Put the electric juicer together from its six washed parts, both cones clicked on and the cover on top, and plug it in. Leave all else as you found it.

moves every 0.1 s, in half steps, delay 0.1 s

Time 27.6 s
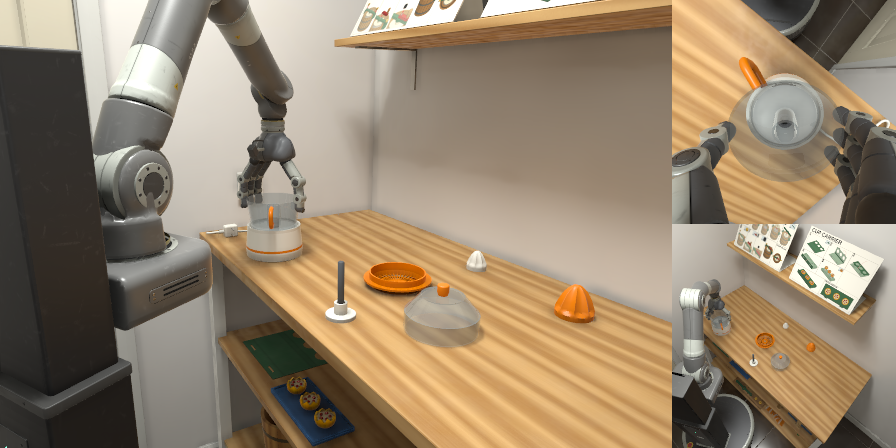C515 R456575572499600499412500548132t500423677i530572679m500578678r470571679e434456490

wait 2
Rt500509502i500497501m500488503
R500498500t500503501i500499500m500496501r500499500
Rt500499500i500501500m500501500r500501500
R500496500t500498500i500502500m500502500r500502500
Rt500497500i500503500m500503500r500504500
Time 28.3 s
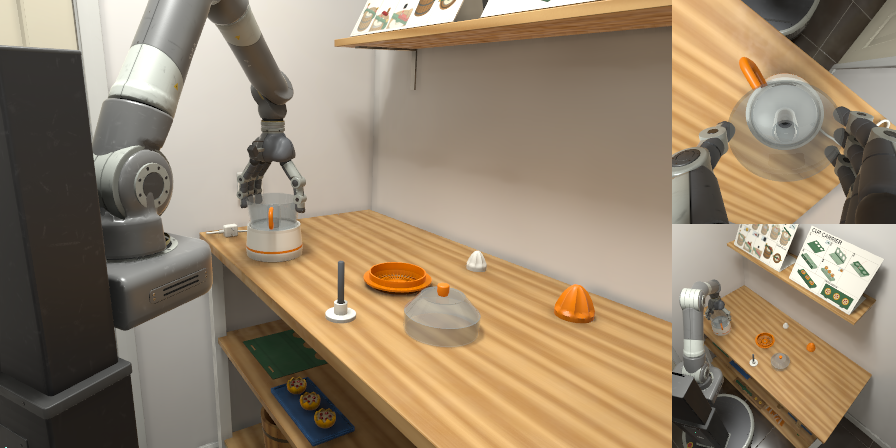C515 R456575572499600499412500548136t500421676i530573679m500580678r470573679e434456490

R500496500t500496500i500504500m500504500r500505500
Rt500494500i500508500m500506501r500509500
Ri500508500m500503501
Rm500499500r500505499
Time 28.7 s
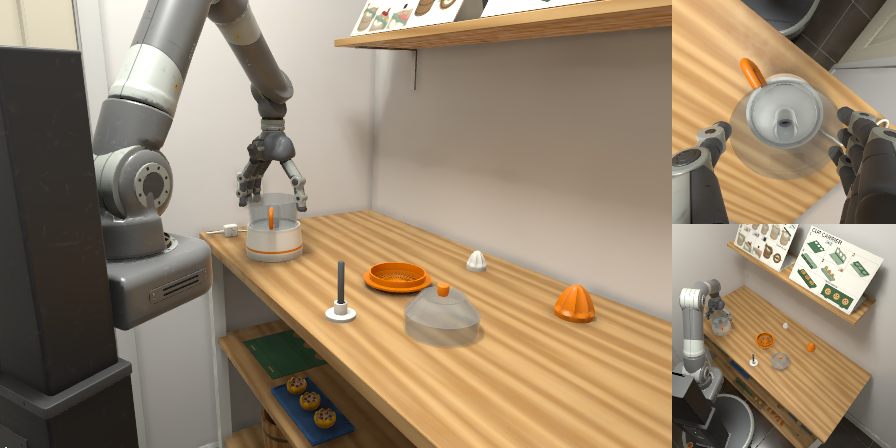C515 R456574572499600499412500548146t500416676i530579679m500586678r470580679e434455490

Rr500502499
R500496500
R500480500
R500462498i500500499
R505448495500502500500
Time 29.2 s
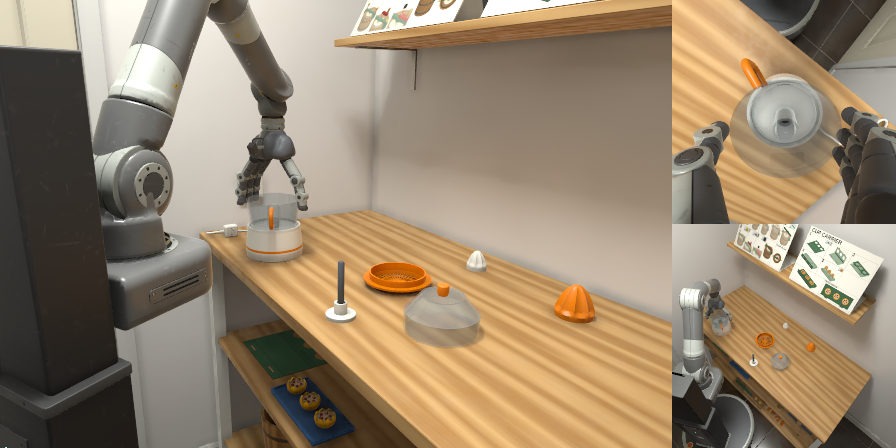C515 R456571572499600499412500548146t500414676i530583679m500583678r470583678e433454488

R514444491500506500500
R540456471500510500500
R567476452498512500500
R581490443500514500500
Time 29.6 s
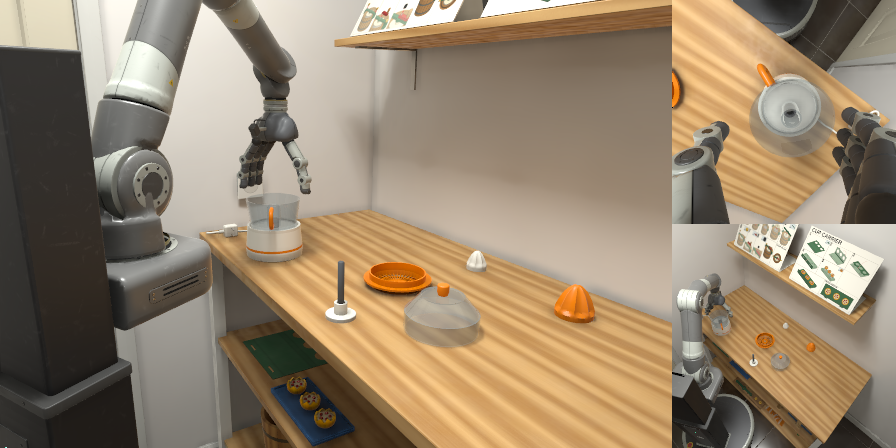C515 R463561567500600499415500552146t500414676i530583678m500583678r470583678e433451482

R586498440500514500500
R586506438500514500500
R586512440500516500500
R586520440498516498500
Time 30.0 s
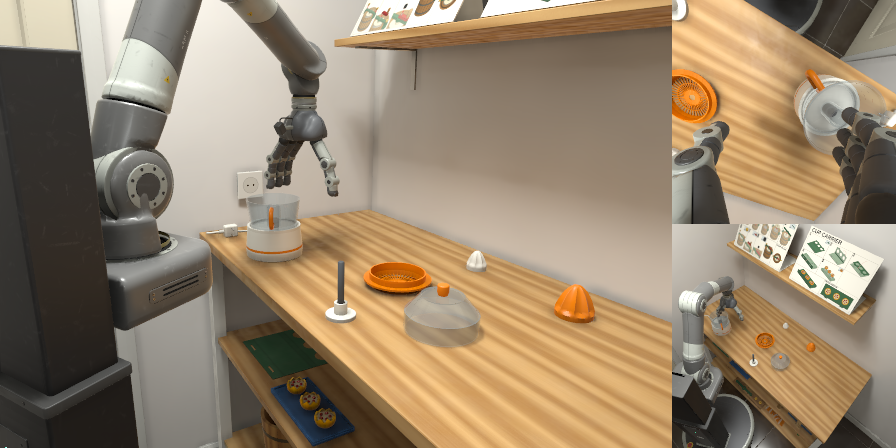C515 R482561554499600500421499562146t500414676i530583678m500583678r470583678e436450477

R581530441498514498500
R579540442500514500500
R578546446500516500500
R578552446500516498500
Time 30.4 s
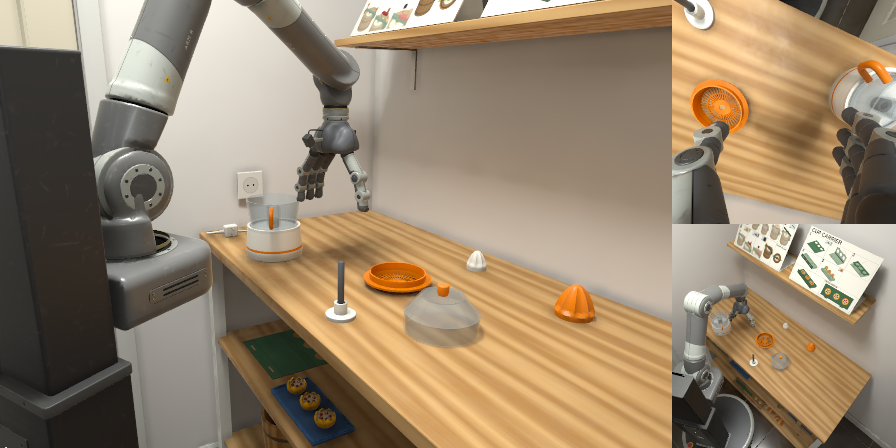C515 R500568540499600499429500570146t500414676i530583678m500583678r470583678e444452477

R573554449500514498500
R573556449500514498500
R573558449500516498500
R571560451500516498500
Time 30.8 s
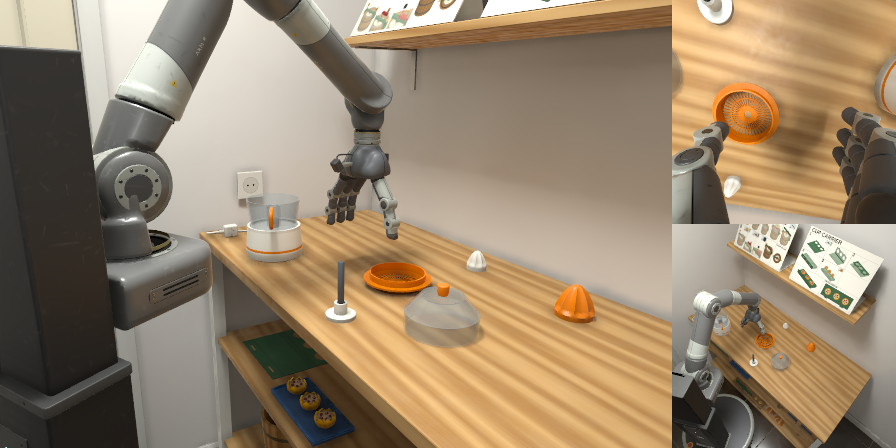C515 R515579530499600500437500577146t500414676i530583678m500583678r470583678e451456478

R566556454500514498500
R550546465500510498500e535526511
R531534480500506498500
R512518490
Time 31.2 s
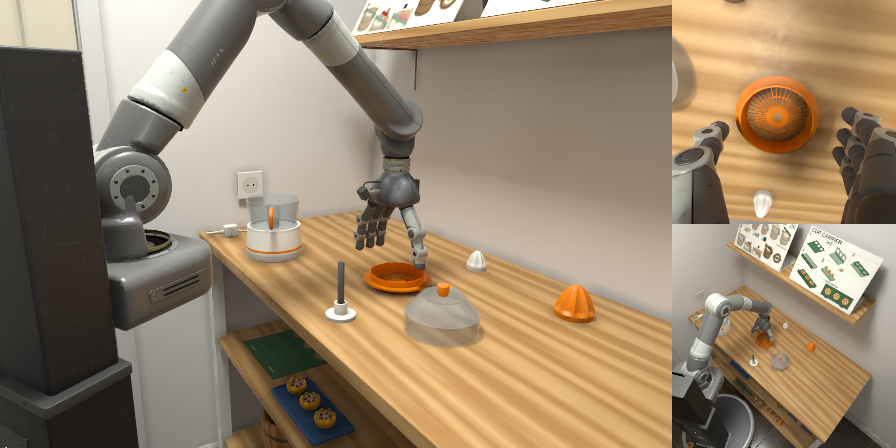C515 R530592520500600500446500584146t500414676i530583678m500583678r470583678e463463481

hold
R500498500500502500500
hold
R498500500500500500500
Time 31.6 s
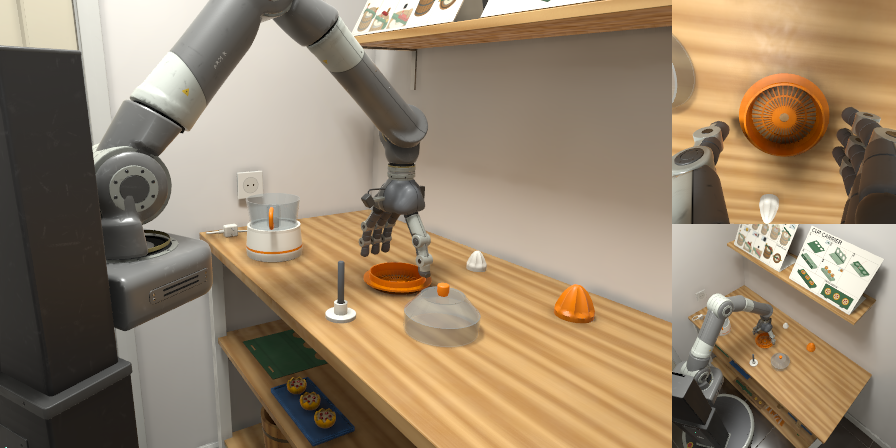C515 R531594519500600500447500585146t500414676i530583678m500583678r470583678e463464481

hold
R500502500t500504499i500495500m500495500r500495500
R500518502t500505499i500494500
R500534502500498500500t500508499i500491500m500491500r500491500
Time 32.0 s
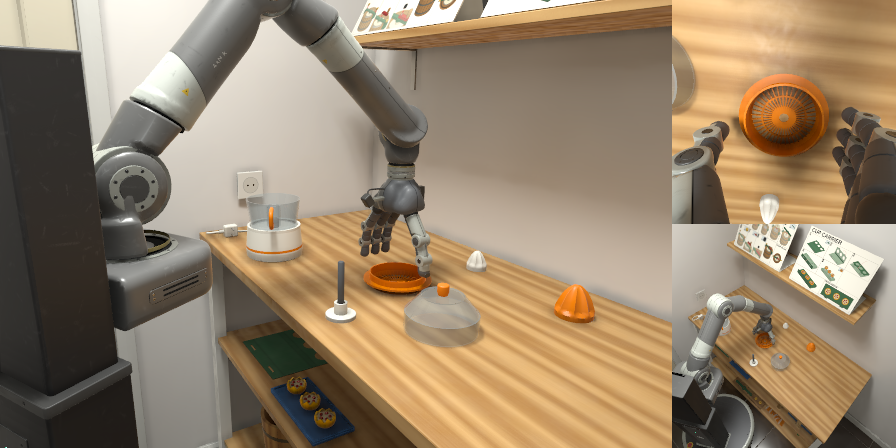C515 R531594519500600500447500585141t500416676i530581678m500580678r470581678e464464481

R502536500t500510500i500487500m500487500r500488500
R502526500t500509500i500487500m500487500r500488500
R500514500t500508500i500489500m500489500r500489500
Rt500495500m500501500r500495500
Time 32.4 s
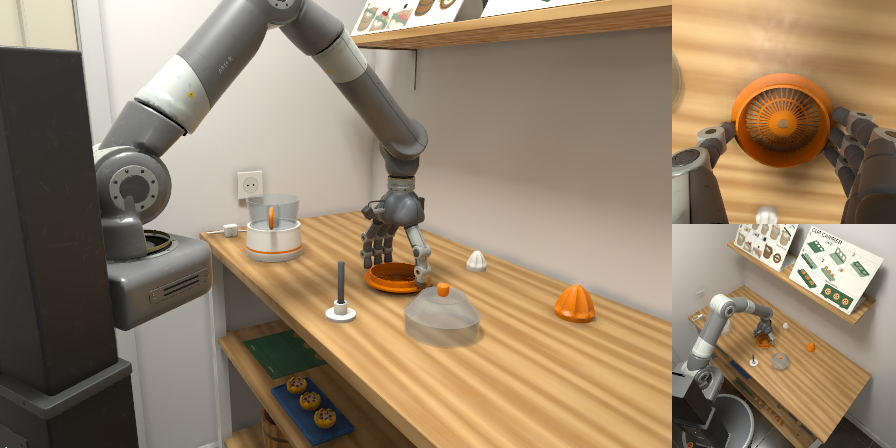C515 R531601520500600500446500584123t500424676i530567678m500570677r470568678e466467483

Rt500499501i500499500m500497501r500499500
Rt500505502i500499500m500494501r500499500
Rt500512502i500496501m500491501r500496501
Rt500513502i500495501r500495501
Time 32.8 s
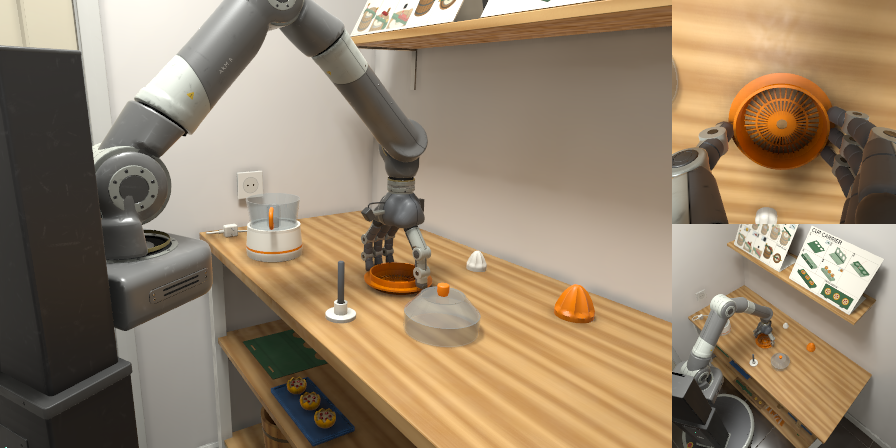C515 R531601520500600500446500584123t500422676i530564678m500569678r470565678e466467482

Rt500515502i500490501m500487501r500491501
Rt500515501
Rr500491500
R498502500r500494500
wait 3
R496480501
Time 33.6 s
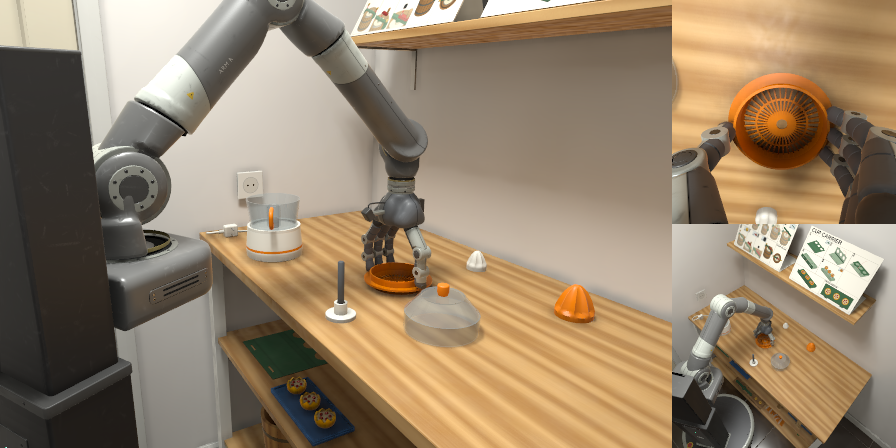C515 R531601520500600500446500584121t500424675i530562678m500568678r470562678e466467482

R491456506500496500500
R473436525500490498500
R453428540498486500500
R441430551498486500500
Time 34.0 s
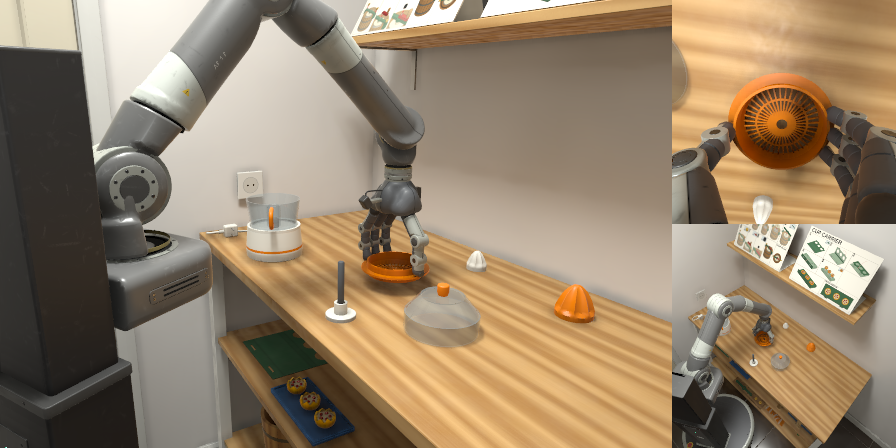C515 R526591523500600501442500581121t500424675i530562678m500568678r470562678e459461480

R438434557500486500500
R435436558500484502500
R433438558500484502500
R433440558500486500500
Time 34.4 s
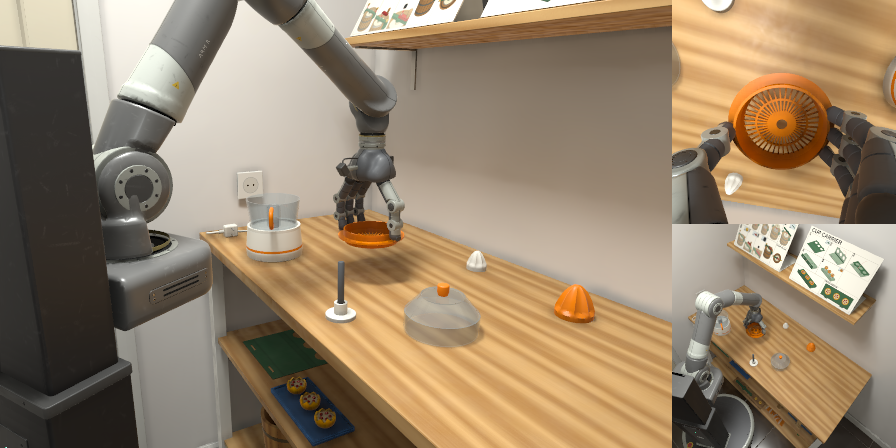C515 R512576536500600500433500574121t500424675i530562678m500568678r470562678e448455479

R433440558500486500500
R431444558500486502500
R429452559500486502500
R426460563500484502500
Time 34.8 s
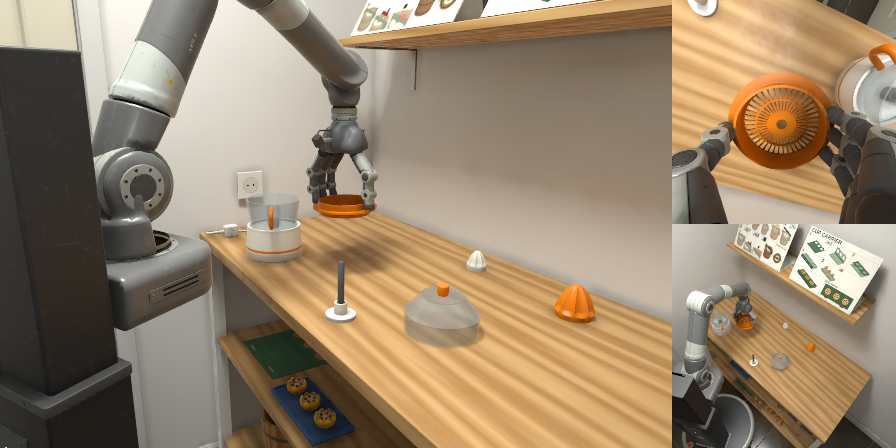C515 R497563549500600500425500566121t500424675i530562678m500568678r470562678e440452478

R422468566500484502500
R418480565500486500500
R416488565500486500500
R418496563500486500500
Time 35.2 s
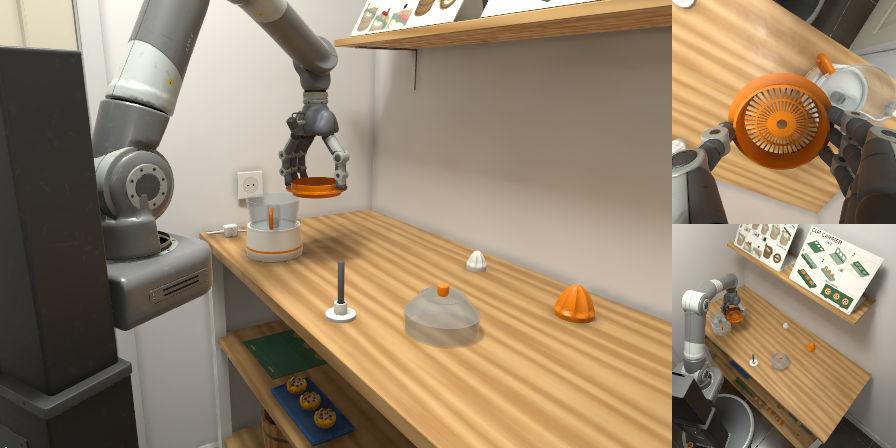C515 R479557563500600500418500557121t500424675i530562678m500568678r470562678e436452482

R423502560500486500500
R440508545500488502500
R460510529502492502500
R481506513
